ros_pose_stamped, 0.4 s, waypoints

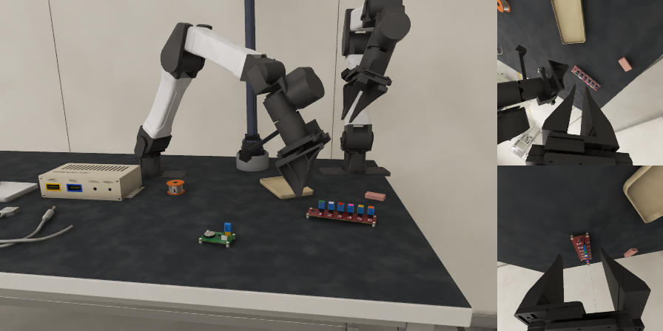R 374 88 62, 21 46 -86, -93 37 -3, 66. L 276 209 195, 23 -38 -90, 7 93 -37, 16. Camera 1138 -41 325, -96 2 -27, 3 100 -1
right_pose: {position: {x: 0.3740, y: 0.0883, z: 0.0620}, orientation: {x: -0.546, y: 0.795, z: 0.135, w: 0.227}}
right_gripper: {position: 0.0660}
left_pose: {position: {x: 0.2765, y: 0.2091, z: 0.1950}, orientation: {x: 0.009, y: 0.974, z: -0.193, w: 0.121}}
left_gripper: {position: 0.0162}

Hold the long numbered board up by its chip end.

right_pose: {position: {x: 0.3756, y: 0.0922, z: 0.0552}, orientation: {x: -0.548, y: 0.794, z: 0.137, w: 0.223}}
right_gripper: {position: 0.0661}
left_pose: {position: {x: 0.2762, y: 0.2097, z: 0.1948}, orientation: {x: 0.010, y: 0.974, z: -0.192, w: 0.121}}
